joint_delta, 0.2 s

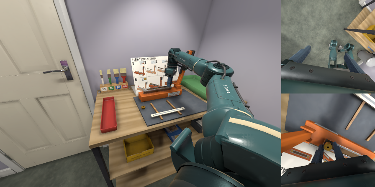R joints 121 70 -115 49 -85 100 -38, 425 -645 104, 0 0 -100, -26 96 0, 31. L joints -6 125 36 119 -46 94 -136, 309 279 220, 0 0 -100, 0 -100 0, 110. Torso joints 249. Base. Head -42 29. Camera 97 -61 383, 65 -58 -49, -67 -74 0

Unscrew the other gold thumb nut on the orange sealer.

R494501511499496502799500 B500500500
